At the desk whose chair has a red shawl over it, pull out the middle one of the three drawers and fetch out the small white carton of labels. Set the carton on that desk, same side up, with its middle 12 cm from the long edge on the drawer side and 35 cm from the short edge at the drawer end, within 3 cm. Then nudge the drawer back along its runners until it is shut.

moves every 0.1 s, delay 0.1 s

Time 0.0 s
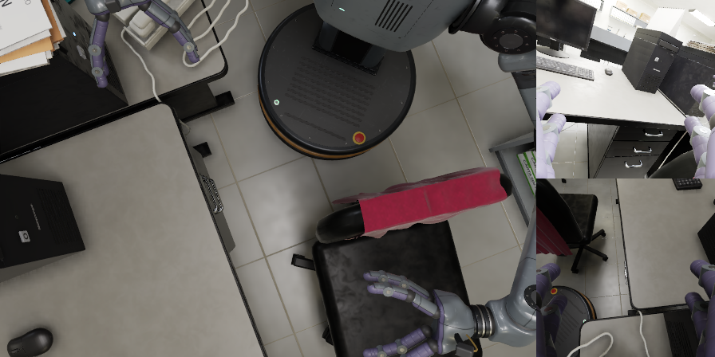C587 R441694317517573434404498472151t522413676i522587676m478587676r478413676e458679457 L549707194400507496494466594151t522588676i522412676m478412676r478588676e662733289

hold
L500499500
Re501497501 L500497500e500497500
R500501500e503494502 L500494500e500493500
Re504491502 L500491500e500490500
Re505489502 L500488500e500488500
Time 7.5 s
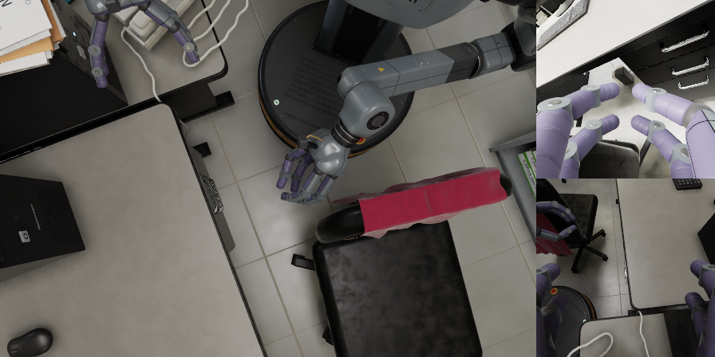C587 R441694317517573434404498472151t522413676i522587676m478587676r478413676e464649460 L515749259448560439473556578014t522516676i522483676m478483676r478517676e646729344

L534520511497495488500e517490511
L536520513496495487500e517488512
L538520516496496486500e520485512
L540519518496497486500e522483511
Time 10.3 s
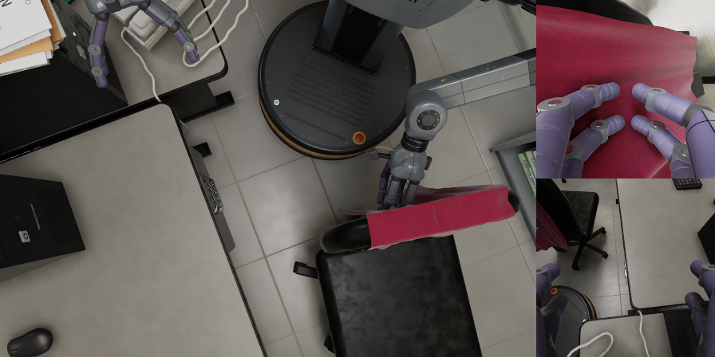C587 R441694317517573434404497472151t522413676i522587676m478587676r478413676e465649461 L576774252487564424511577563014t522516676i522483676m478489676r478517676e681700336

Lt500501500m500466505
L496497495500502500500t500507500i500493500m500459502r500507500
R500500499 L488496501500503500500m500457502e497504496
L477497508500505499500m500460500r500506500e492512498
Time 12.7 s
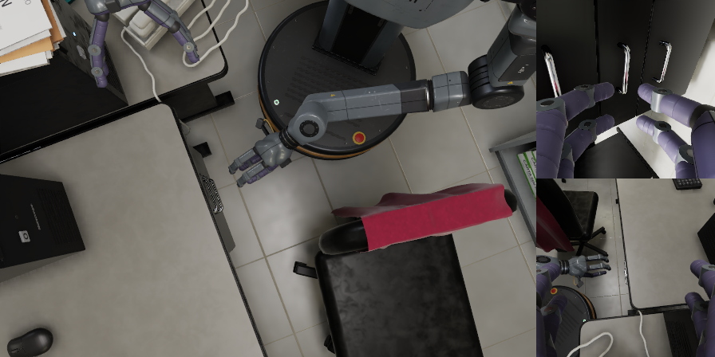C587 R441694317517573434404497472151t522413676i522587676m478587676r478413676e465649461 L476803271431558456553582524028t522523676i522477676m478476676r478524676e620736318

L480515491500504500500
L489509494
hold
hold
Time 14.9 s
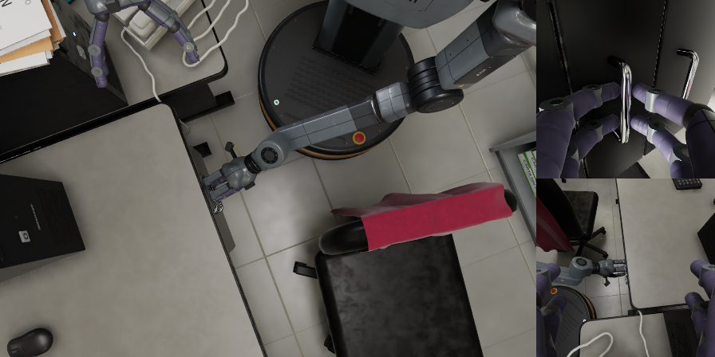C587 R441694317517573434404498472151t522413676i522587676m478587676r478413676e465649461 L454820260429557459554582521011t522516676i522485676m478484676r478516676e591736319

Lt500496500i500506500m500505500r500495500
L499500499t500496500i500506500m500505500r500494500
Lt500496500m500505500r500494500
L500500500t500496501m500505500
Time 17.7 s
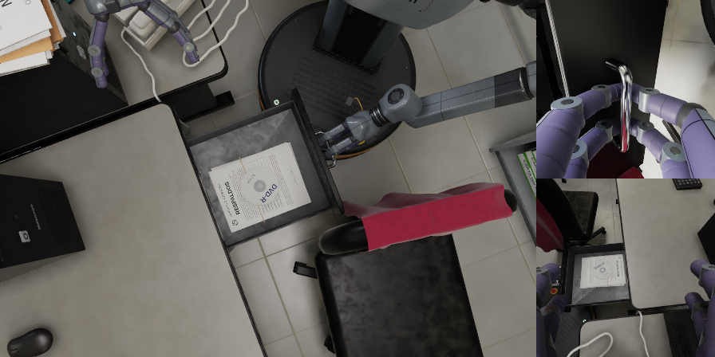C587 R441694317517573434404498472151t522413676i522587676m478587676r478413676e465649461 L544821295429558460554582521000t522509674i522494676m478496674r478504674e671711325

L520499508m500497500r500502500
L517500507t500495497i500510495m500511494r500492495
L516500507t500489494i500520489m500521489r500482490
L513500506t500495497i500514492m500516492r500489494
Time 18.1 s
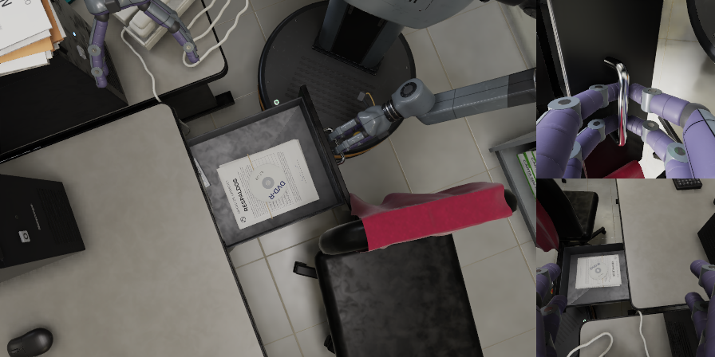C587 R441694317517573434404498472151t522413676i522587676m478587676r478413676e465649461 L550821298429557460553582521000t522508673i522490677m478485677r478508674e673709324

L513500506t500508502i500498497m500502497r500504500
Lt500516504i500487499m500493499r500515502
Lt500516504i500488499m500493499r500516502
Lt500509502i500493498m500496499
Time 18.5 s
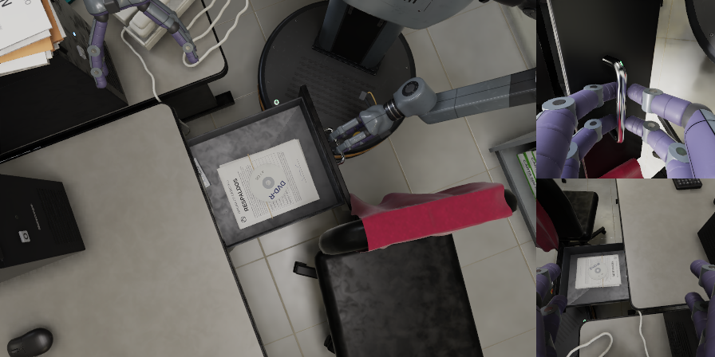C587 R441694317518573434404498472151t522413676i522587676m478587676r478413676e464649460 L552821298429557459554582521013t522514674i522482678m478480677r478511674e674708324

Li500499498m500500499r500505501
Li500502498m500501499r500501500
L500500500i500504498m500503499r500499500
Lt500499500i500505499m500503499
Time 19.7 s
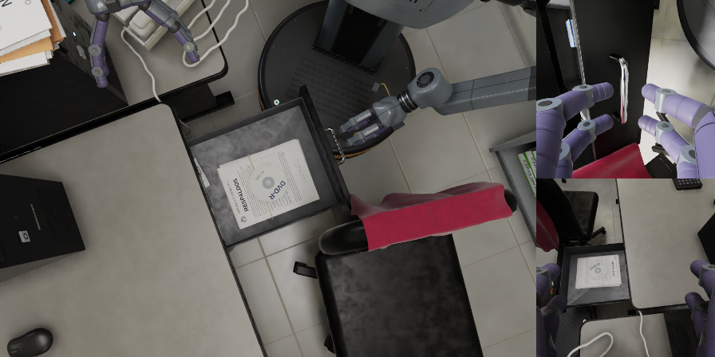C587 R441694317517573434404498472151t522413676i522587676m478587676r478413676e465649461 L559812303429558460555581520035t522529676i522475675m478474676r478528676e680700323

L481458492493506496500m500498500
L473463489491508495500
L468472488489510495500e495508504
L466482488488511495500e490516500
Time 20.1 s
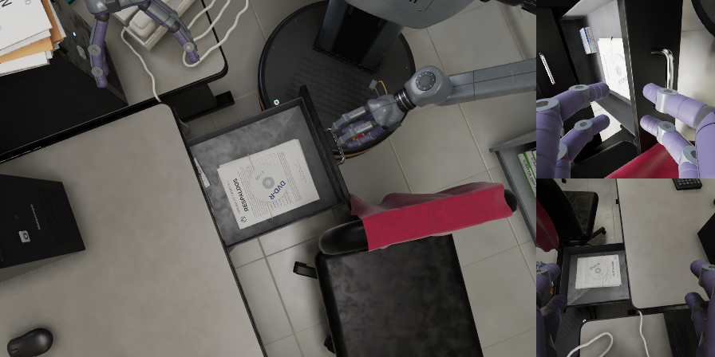C587 R441694317517573434404498472151t522413676i522587676m478587676r478413676e465649461 L548794298429559462563577502039t522529676i522471676m478471676r478529676e683696326

L466490488487512494500
L467496489487512494500
L468499489488512494500t500508500i500491500m500492500r500509500
L468501490488512494500t500517500i500483500m500483500r500517500
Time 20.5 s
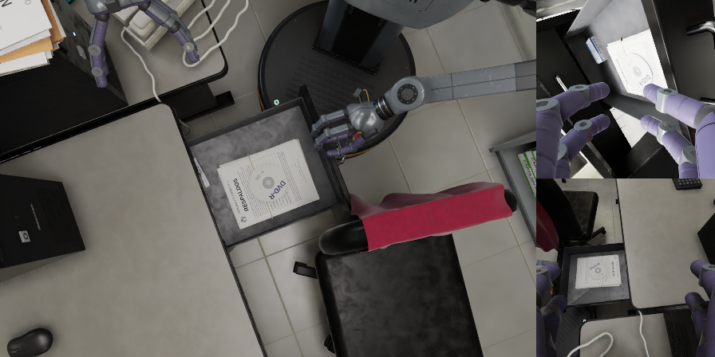C587 R441694317517573434404497472151t522413676i522587676m478587676r478413676e465649461 L533791293427558464568569475042t522531676i522470676m478470676r478531676e676706324

L468502491487512494500t500524500i500476500m500476500r500524500
L468503492488512494500t500526500i500473500m500473500r500527500
L468504494488511494500t500527500i500472500m500472500r500528500
L468505495487511494500t500519500i500479500m500479500r500521500
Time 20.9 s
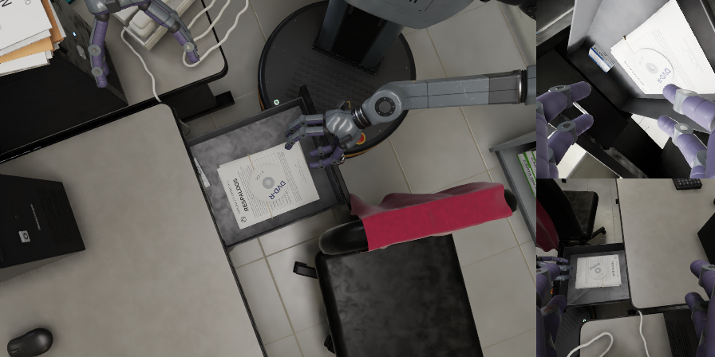C587 R441694317517573434404497472151t522413676i522587676m478587676r478413676e465649461 L518793289426558466567556451103t522562676i522440677m478440677r478560677e665715316

L468506495487511494500r500512499
L467507494488511494500m500495499
L464510494488511494500e467515479
L461512494487511494500e462515480
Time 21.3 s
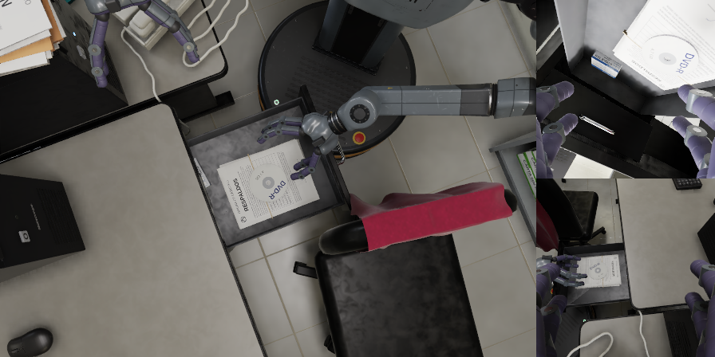C587 R441694317517573434404497472151t522413676i522587676m478587676r478413676e465649461 L503796286426558467561538431125t522572676i522428676m478428676r478572676e652722308

L459514493488509494500
L458516493489508494500
L458518493490507495500
L459519492490506495500
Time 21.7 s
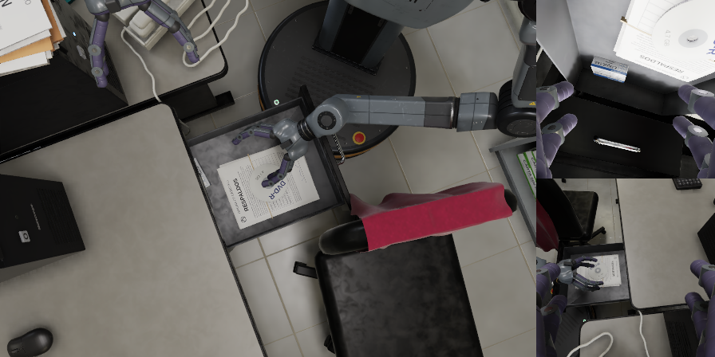C587 R441694317517573434404497472151t522413676i522587676m478587676r478413676e465649461 L484804283427558465554519418125t522572676i522428676m478427676r478572676e633729303

L460519492491506495500
L460519493491505495500
L466516494493504496500
L475511496495503497500
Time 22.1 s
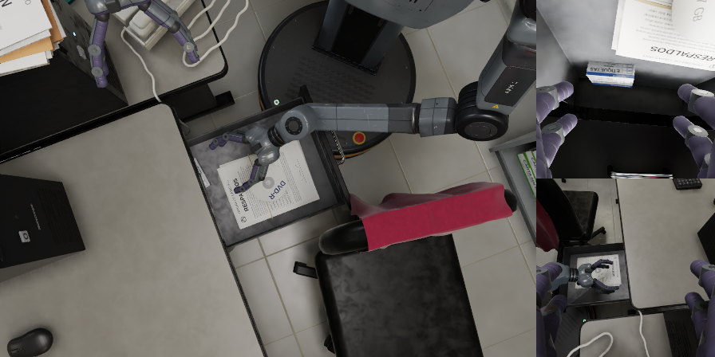C587 R441694317517573434404498472151t522413676i522587676m478587676r478413676e465649461 L466812279428559463548503412125t522572676i522428676m478427676r478572676e613733303

L486507497497502498500
L495503499
hold
hold
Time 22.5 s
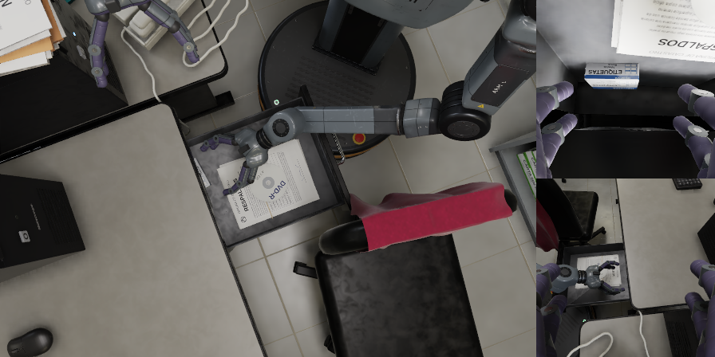C587 R441694317517573434404498472151t522413676i522587676m478587676r478413676e465649461 L463814278428559462546500411125t522572676i522428676m478427676r478572676e608733303

hold
L495506501500502500500
L488513501500504500500
L481518501500506499500
L477520500501506499500
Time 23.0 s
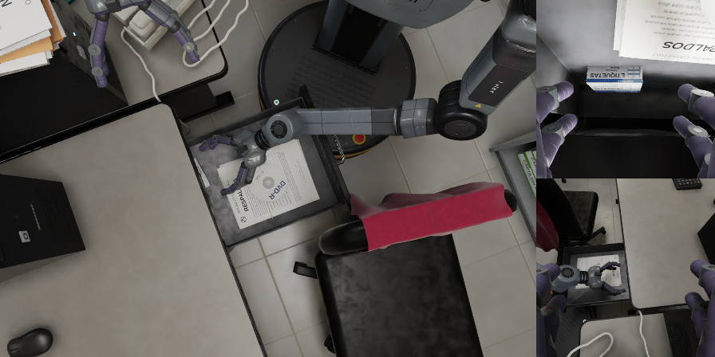C587 R441694317517573434404497472151t522413676i522587676m478587676r478413676e465649461 L460817279427559464544500410125t522572676i522428676m478427676r478572676e605733303

L476517497501505499500e467496502
L477513494t500493500i500503500m500505500r500496500e467495503
L478508493500501500500t500485500i500511500m500513500r500488500
L480505493r500488500
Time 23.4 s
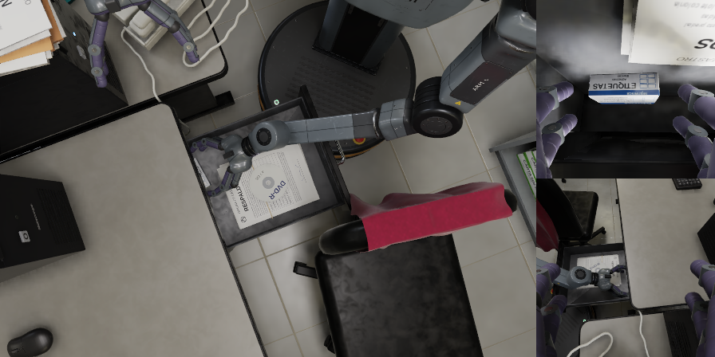C587 R441694317517573434404498472151t522413676i522587676m478587676r478413676e465649461 L448825277426560470537500407120t522569676i522429676m478430676r478571676e587731306

L483504493t500493500i500511500m500513500r500488500
L486503495t500498500i500510500m500506500r500495500
L492501496t500499500i500504500m500506500r500495500
L496500498t500507500i500500499m500502500r500498500
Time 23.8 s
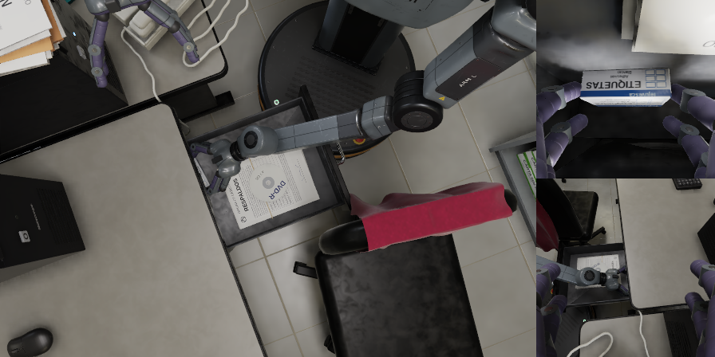C587 R441694317517573434404498472151t522413676i522587676m478587676r478413676e465649461 L441826274426560470537500407098t522559676i522441676m478443676r478558676e578729307

L498500499t500501500i500507500m500510500r500490500
Lt500494500i500518499m500518499r500482499
L499501499t500482499i500527498m500527497r500473497
Le497498496
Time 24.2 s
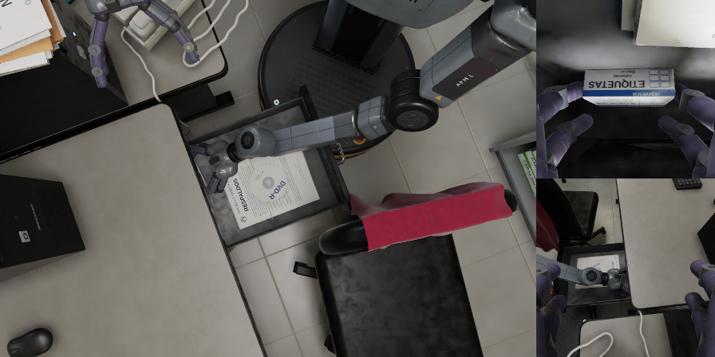C587 R441694317517573434404498472151t522413676i522587676m478587676r478413676e465649461 L440826274426560470537500407097t522561676i522445676m478452676r478550676e577729307

Lt500482499i500522498m500512498r500488498
L500500500t500486500i500517499m500499501r500501501
Lt500489500i500513499m500492502r500508502
L500499500t500491500i500511500m500490502r500510502
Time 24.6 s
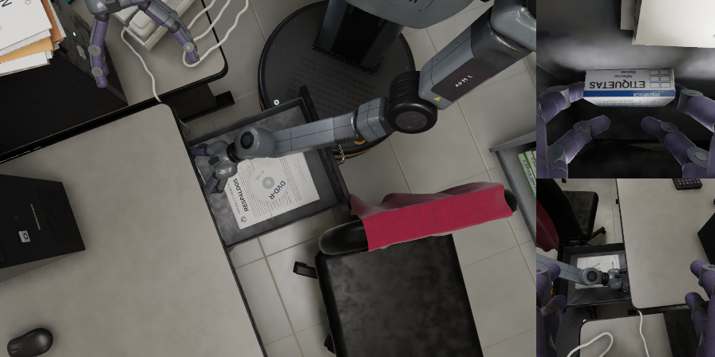C587 R441694317517573434404498472151t522413676i522587676m478587676r478413676e465649461 L440826274426560470537500407094t522559676i522447676m478471673r478530673e577728306

L502494501t500493500i500509500m500491501r500509501
L505489502t500494500i500509500m500493501r500507501
L510486504t500495500i500508499m500495500r500505500
L514484505m500496500r500504500
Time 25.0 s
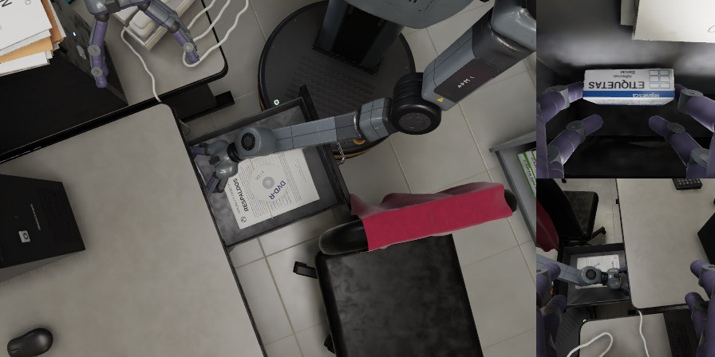C587 R441694317517573434404498472151t522413676i522587676m478587676r478413676e465649461 L441824274426560470537500407095t522559676i522445676m478460675r478541675e580729305

L515484506t500495500i500507500m500497500r500503500
L514486505
L508492504t500496500i500506500m500498500r500502500
L502497501
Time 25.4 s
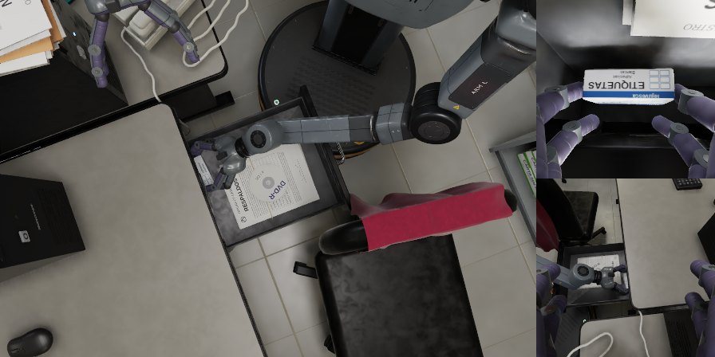C587 R441694317518573434404498472151t522413676i522587676m478587676r478413676e465649461 L447817276426560470537500407096t522560676i522445676m478457675r478545676e592730300

L500499500
hold
L502498501
L509492503500496500500
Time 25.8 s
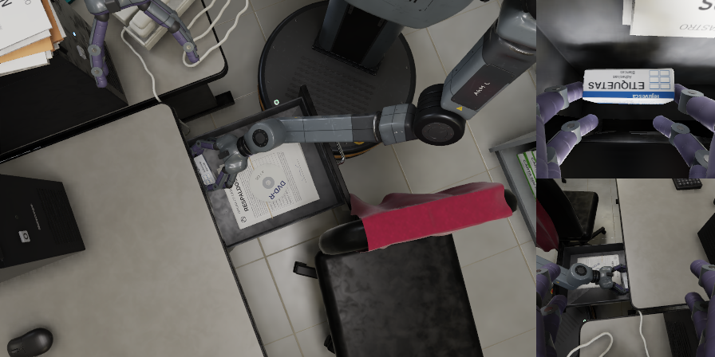C587 R441694317517573434404498472151t522413676i522587676m478587676r478413676e465649461 L448817277426560470537500407096t522560676i522444676m478455675r478546675e593731300

L517483505500491500500
L526474507500486500500
L533468508500483500500
L535464509500482500500
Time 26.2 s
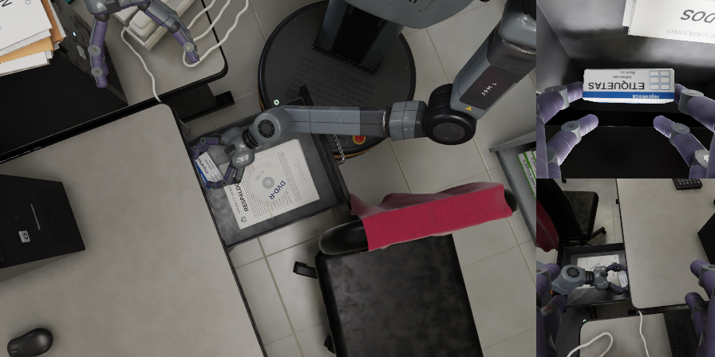C587 R441694317518573434404498472151t522413676i522587676m478587676r478413676e465649461 L457808279431560459551500414096t522560676i522444676m478455675r478546675e605733303

L532460507499483501500e525504512
L526456502499486501500e519502507
L521452495499488500500e514501504
L513449490499492500500e509499499
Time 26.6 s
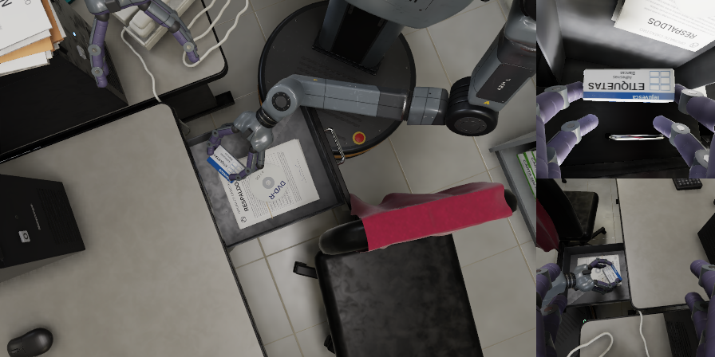C587 R441694317518573434404498472151t522413676i522587676m478587676r478413676e465649461 L471790281442560445569500428096t522560676i522444676m478455675r478546675e615734306

L506448487499496500500
L504448485500497500500
L503448485500498500500
L502448484499498500500
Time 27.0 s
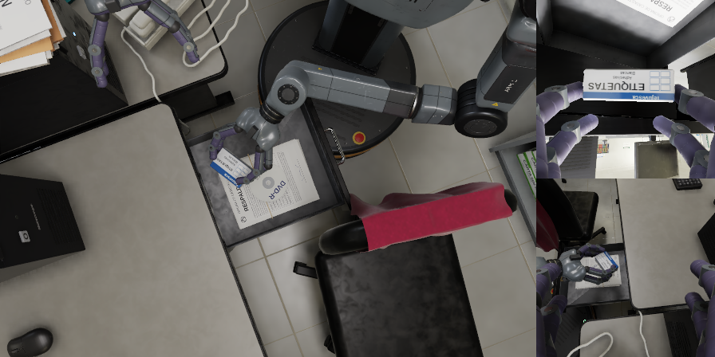C587 R441694317518573434404498472151t522413676i522587676m478587676r478413676e465649461 L475767275446560441573500432096t522560676i522444676m478455675r478546675e617733303

L501449484499498500500
L496452479500498500500e486496486
L490458473500498500500
L480471467
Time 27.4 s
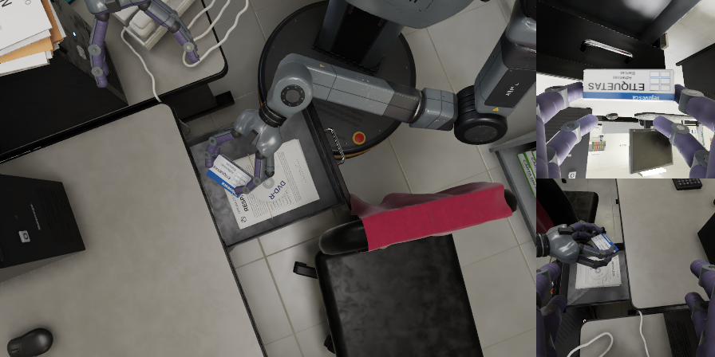C587 R441694317517573434404497472151t522413676i522587676m478587676r478413676e465649461 L475747268447560440575500434096t522560676i522445676m478455675r478546675e614731299

L471484462
L467494460
L465500461
L465503461
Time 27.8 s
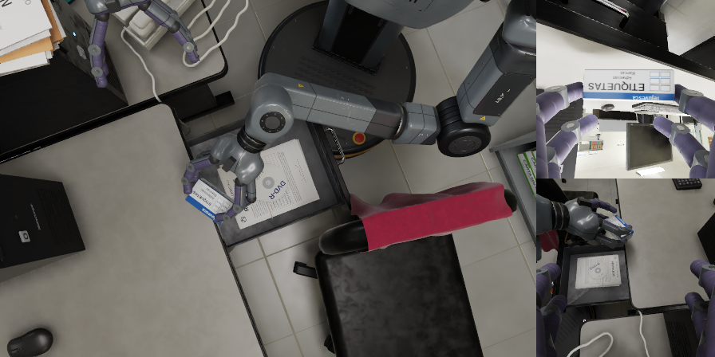C587 R441694317517573434404497472151t522413676i522587676m478587676r478413676e465649461 L461739250448560439576500435096t522560676i522444676m478455675r478546675e597727291

L465504461
L466507463
L469509466
L477515475
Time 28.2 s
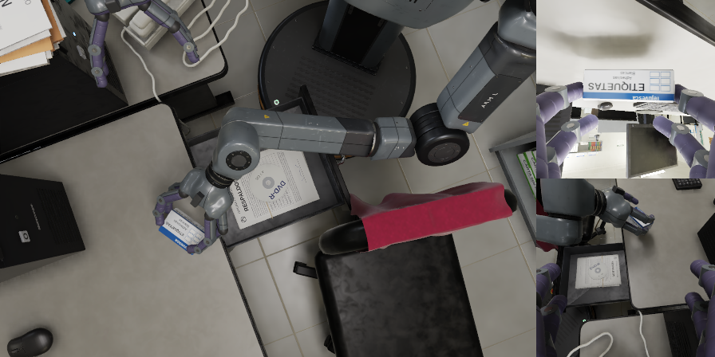C587 R441694317517573434404497472151t522413676i522587676m478587676r478413676e465649461 L448741235448560439576500435096t522560676i522444676m478455675r478546675e586723287

L484520485
L491520493
L496516497
L499513500
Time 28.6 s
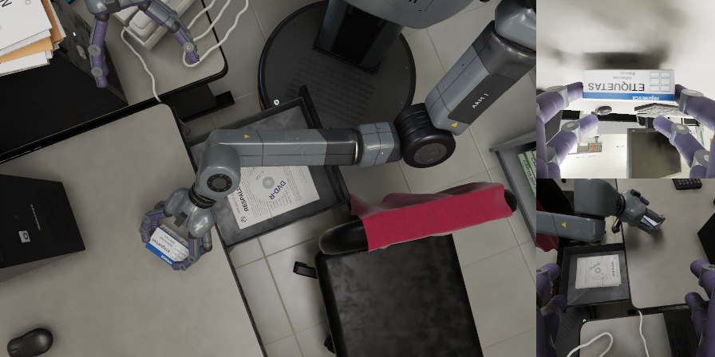C587 R441694317517573434404498472151t522413676i522587676m478587676r478413676e465649461 L440748226448560439576500435096t522560676i522444676m478455675r478546675e579719287

L501510500t500497500i500505500
L501505500t500499500i500502500
Lt500501500i500499500m500499500r500501500
Lt500502500i500498500m500497500r500503500
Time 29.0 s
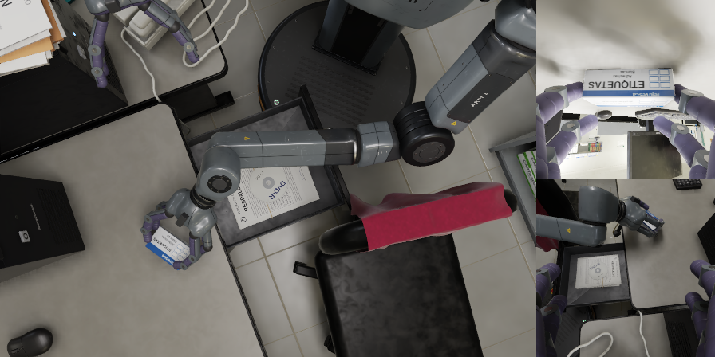C587 R441694317517573434404498472151t522413676i522587676m478587676r478413676e465649461 L439753226447560439576500434098t522561676i522443676m478455675r478546675e579720287

Lt500503500i500496500m500496500r500504500
Lt500504500i500495500m500495500r500505500
Lt500510500i500489500m500480500r500519500
Lt500514500i500484500m500475500r500524500
Lt500511500i500488500m500478500
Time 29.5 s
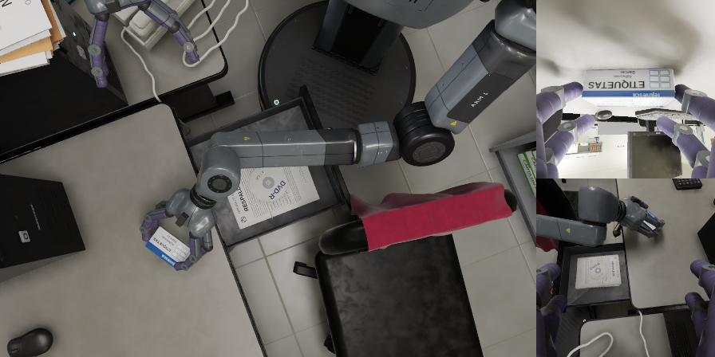C587 R441694317517573434404498472151t522413676i522587676m478587676r478413676e465649461 L439753226447560439576500434114t522569676i522436676m478443676r478558676e579720287

Lt500503500r500511500
Lt500498500m500496500
hold
L500499500
L504496504
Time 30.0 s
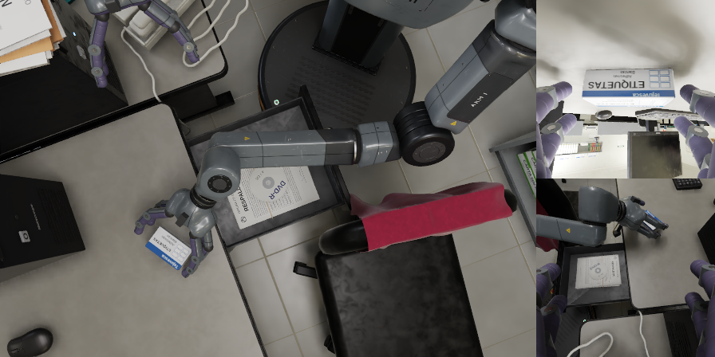C587 R441694317517573434404498472151t522413676i522587676m478587676r478413676e465649461 L440753226448560439576500434128t522574676i522427676m478426676r478574676e579720287

L509490510
L515487516
L520486520
L526490522500501500500t500509500i500491500m500492500r500508500e527508500
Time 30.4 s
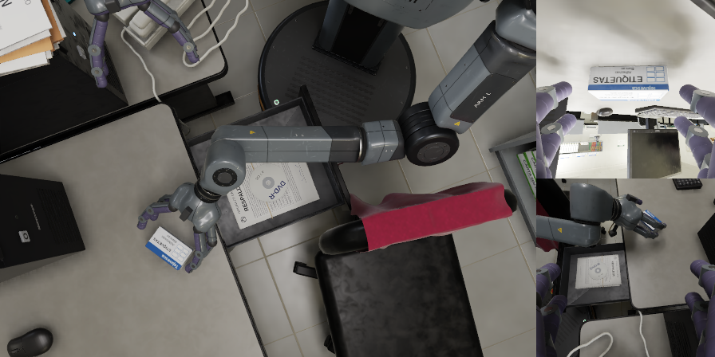C587 R441694317517573434404498472151t522413676i522587676m478587676r478413676e465649461 L444748232447560439575500434128t522573676i522427676m478426676r478574676e585723288

L532498524500503500500t500510501i500486500m500486500r500514500
L538506525500504500500r500512500
L542511526500505500500t500507500
L544513527500506500500
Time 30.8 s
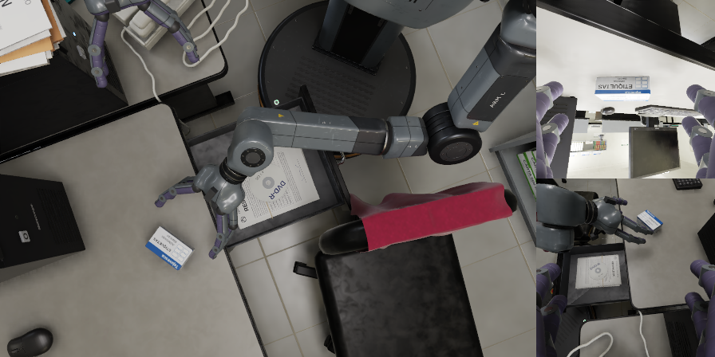C587 R441694317518573434404498472151t522413676i522587676m478587676r478413676e465649461 L459748243444559442572500431151t522584677i522413676m478413676r478587676e604727290

L544514527500506500500
L543514526500506500500
L543514526500506499500
L544515526500505500500
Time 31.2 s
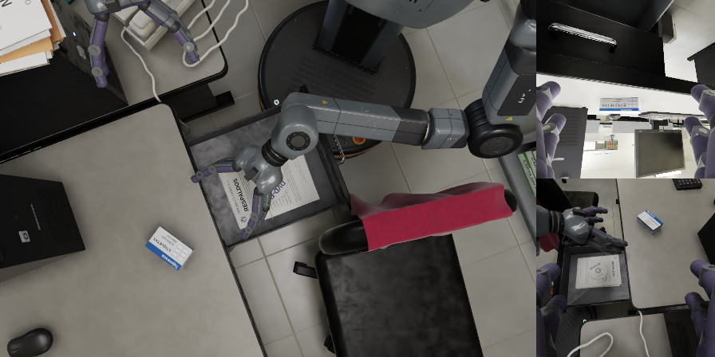C587 R441694317518573434404498472151t522413676i522587676m478587676r478413676e465649461 L476753254439559447566500425151t522588676i522412676m478412676r478588676e622728293

L544515526500505500500
L543516526500506500500
L543517525500505500500
L543519524500505500500
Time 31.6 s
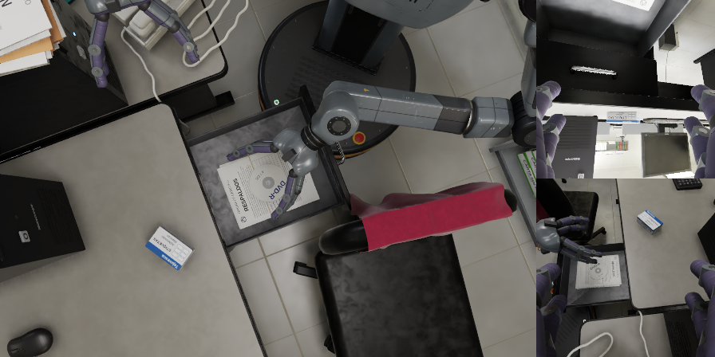C587 R441694317518573434404498472151t522413676i522587676m478587676r478413676e465649461 L495759266435559452560500420151t522588676i522412676m478412676r478588676e644722298

L542519523500505500500
L542520523500504500500
L542521523500504500500
L542521522500504500500e533469506
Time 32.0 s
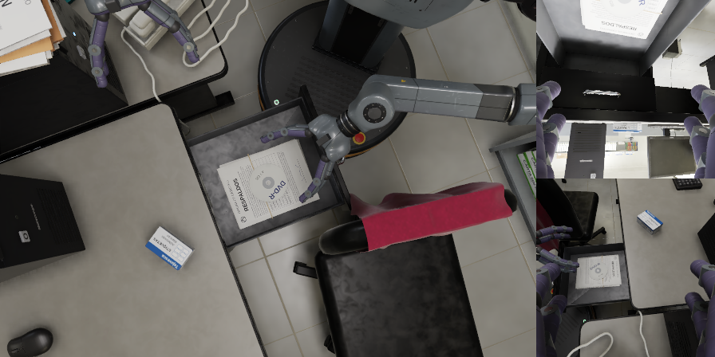C587 R441694317518573434404498472151t522413676i522587676m478587676r478413676e465649461 L516768278432559457553500415151t522588676i522412676m478412676r478588676e668708305

L542523521500504500500
L541524520500504501500
L541524521500504501500
L541524521500504500500
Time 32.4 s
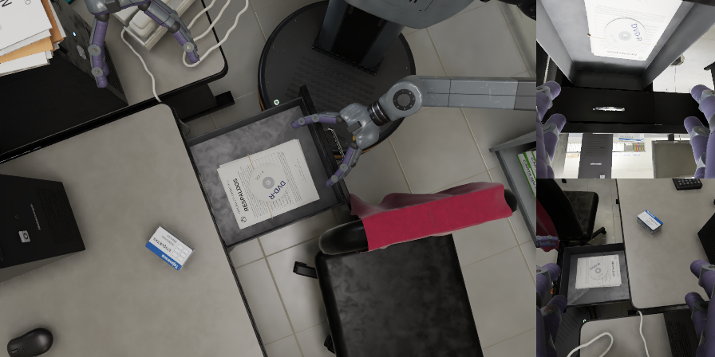C587 R441694317518573434404498472151t522413676i522587676m478587676r478413676e465649461 L534778288429559461548500412151t522588676i522412676m478412676r478588676e679695308

L541523521500504500500
L541525520500504500500
L539528519500504500500
L532532516500503500500
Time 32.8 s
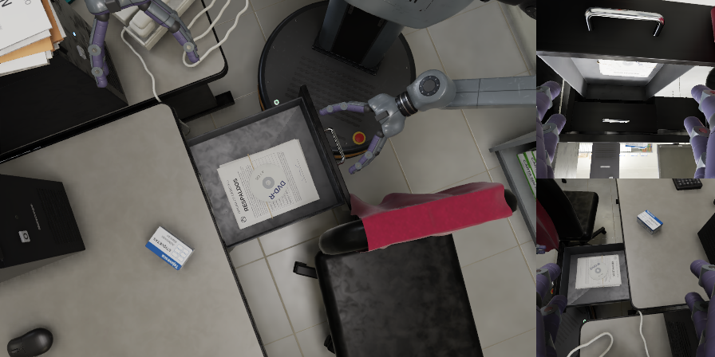C587 R441694317517573434404498472151t522413676i522587676m478587676r478413676e465649461 L553790298427559465543500410151t522588676i522412676m478412676r478588676e684686308

L523536511500502500500
L513539506
L504542503501501500500
L497541500
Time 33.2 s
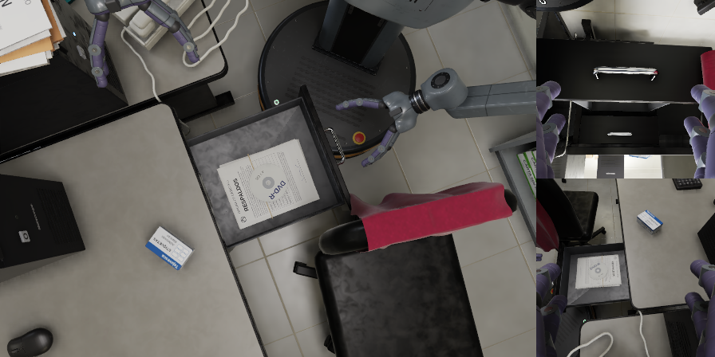C587 R441694317517573434404498472151t522413676i522587676m478587676r478413676e465649461 L561804303426559467541500409151t522588676i522412676m478412676r478588676e683690309

L493537497
L488528495
L483516494
L480507492
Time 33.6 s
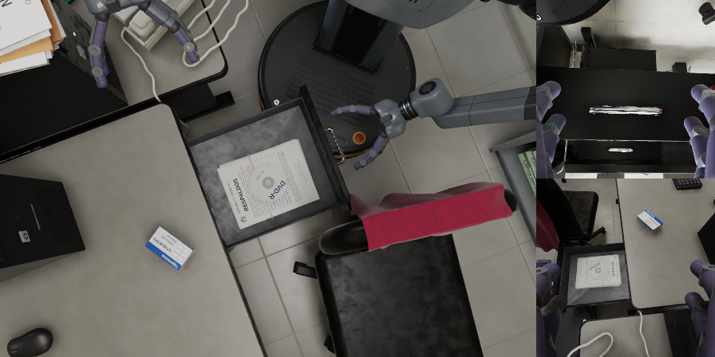C587 R441694317517573434404498472151t522413676i522587676m478587676r478413676e465649461 L557821301426558467540500408151t522588676i522412676m478412676r478588676e675703311

L479503492
L475500490
L469499488
L461498484
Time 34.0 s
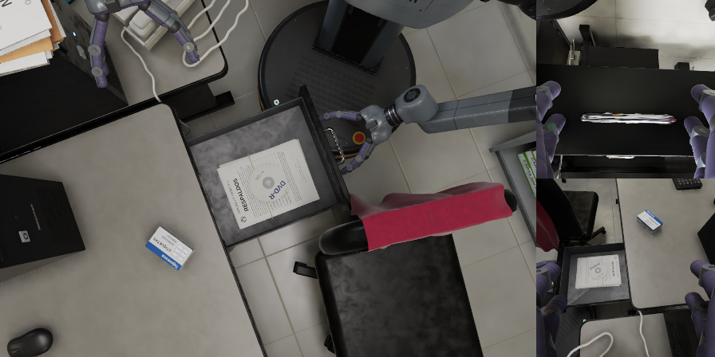C587 R441694317517573434404497472151t522413676i522587676m478587676r478413676e465649461 L548822298426559469539500408151t522588676i522412676m478411675r478588676e670709312

L453498482m500502501
L450498481
L449498481e471528517
L450499481m500503502e468528517
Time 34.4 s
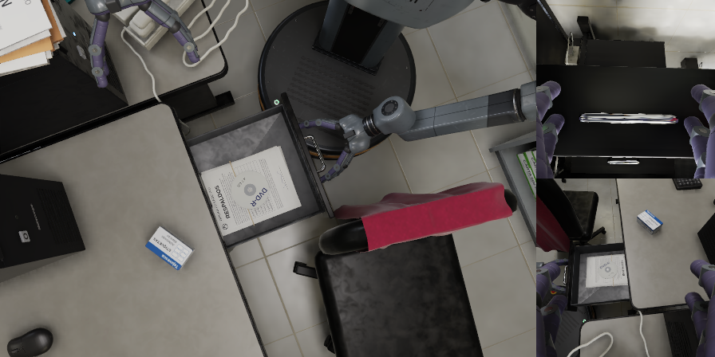C587 R441694317517573434404497472151t522413676i522587676m478587676r478413676e465649461 L529822290425559470537500407151t522588676i522412676m478411675r478588676e660719315

L451499481
L451499482500496501500m500504502
L451499482
L450499482m500505502
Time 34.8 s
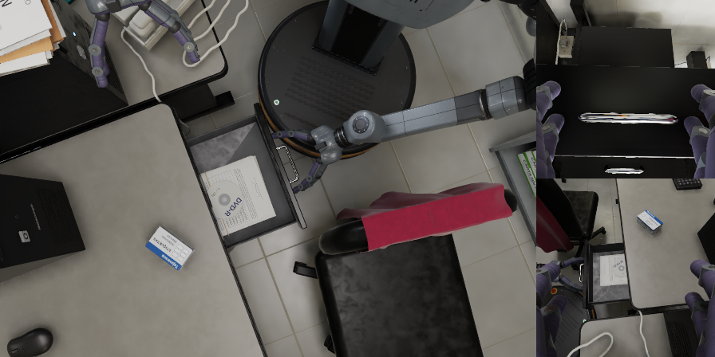C587 R441694317517573434404497472151t522413676i522587676m478587676r478413676e465649461 L512822283425559470537500407151t522588676i522412676m478410675r478588676e650726317

L451499481
L451498481m500505502
L451498481m500506502
L450498481
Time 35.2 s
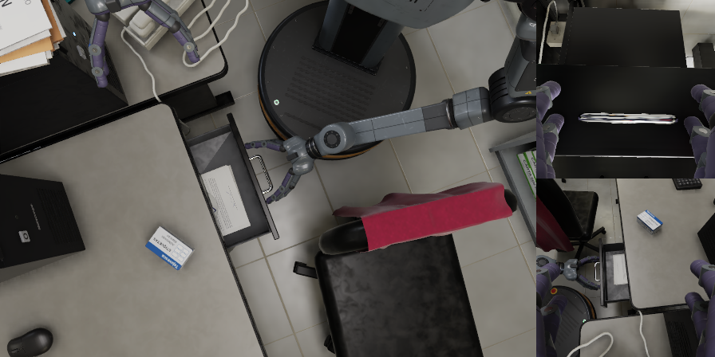C587 R441694317517573434404497472151t522413676i522587676m478587676r478413676e465649461 L490822274425558470537500407151t522588676i522412676m478410675r478588676e629733310

L451498481m500507502
L452498482
L454498482m500508502
L461498485
